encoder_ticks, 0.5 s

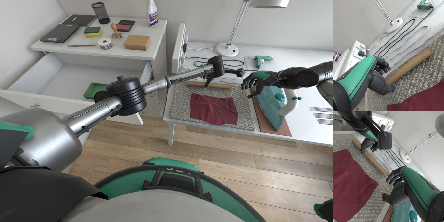R joints 23 59 -19 111 54 -63 13, 514 -294 120, 1 0 -100, 96 28 1, 36, tips 15 21 124, 21 72 125, 4 72 125, -12 73 122, -28 75 109. L joints 66 -6 -72 57 17 -68 63, 607 -121 65, 7 2 -100, -100 5 -7, 44, tips 15 -18 125, 21 -76 125, 4 -76 126, -13 -76 122, -28 -79 109. Torso joints 240. Base. Camera 126 12 533, 48 10 -87, 17 -99 -2
2312,2723,1833,3311,2665,1332,2192,36,15,21,124,21,72,125,4,72,125,-12,73,122,-28,75,109,2803,1980,1224,2697,2238,1273,2762,44,15,-18,125,21,-76,125,4,-76,126,-13,-76,122,-28,-79,109,240,0,0,2048

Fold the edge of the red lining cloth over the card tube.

2311,2723,1833,3310,2666,1333,2191,36,15,21,124,21,72,126,4,72,125,-13,72,122,-28,75,109,2829,1951,1141,2608,2285,1343,2806,43,15,-17,124,21,-76,125,4,-76,126,-13,-76,122,-27,-79,109,240,0,0,2048
